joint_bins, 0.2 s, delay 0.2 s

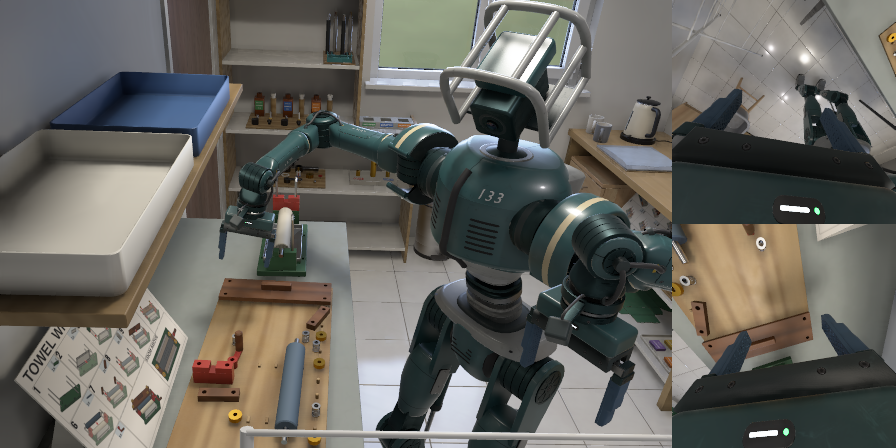R joints 86 80 -94 113 -100 79 -22, 413 -397 175, 14 -5 -99, 82 -55 15, 99. L joints 19 104 5 121 115 -103 33, 298 388 371, 0 0 -100, 0 -100 0, 110. Torso joints 486. Base. Camera 864 690 887, -48 -74 -47, -85 53 4

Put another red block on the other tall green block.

122 96 128 103 130 127 135 229 128 128 128 128 128 128 128 255 128 128 128 128
